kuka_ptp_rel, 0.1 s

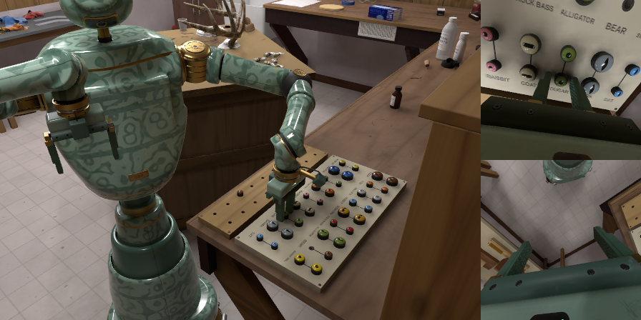R joints 115 38 -85 127 -105 116 -128, 324 -126 236, 0 0 -100, 0 100 0, 110. L joints 77 55 -83 98 -132 101 35, 473 309 16, -1 0 -100, 40 -92 0, 33. Torso joints 380. Base. Camera 1139 -138 699, -76 36 -54, 45 89 -3

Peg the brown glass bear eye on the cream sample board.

L: PTP_REL {A1 0.69, A2 0.59, A3 0.10, A4 1.42, A5 0.03, A6 0.99, A7 0.31}
